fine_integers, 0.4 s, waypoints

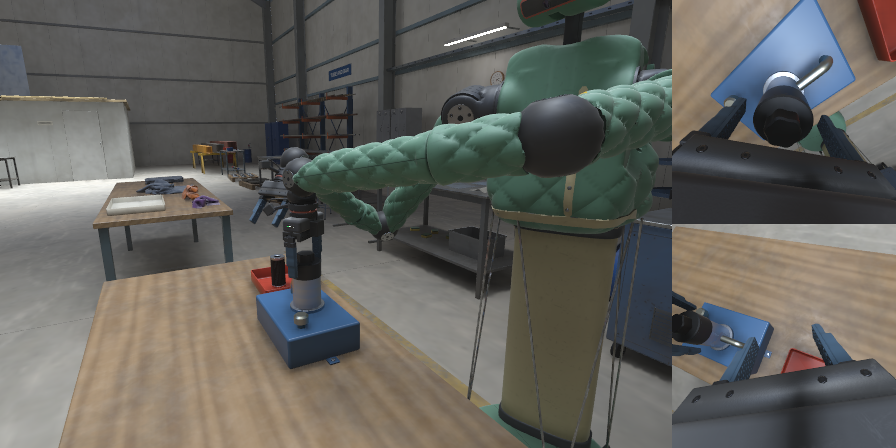R 547 -634 243, 67 7 -74, 10 -99 0, 75. L 613 -415 174, 0 0 -100, -97 -23 0, 100. Camera 1231 201 476, -75 -63 -23, -64 77 -2
54743,-63419,24276,-28911,-1519,-11281,7515,61294,-41457,17450,24667,-19445,-20,10045

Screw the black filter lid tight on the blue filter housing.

54703,-63394,24315,-28911,-1522,-11287,7515,60923,-40107,24655,24078,-18992,1583,10045
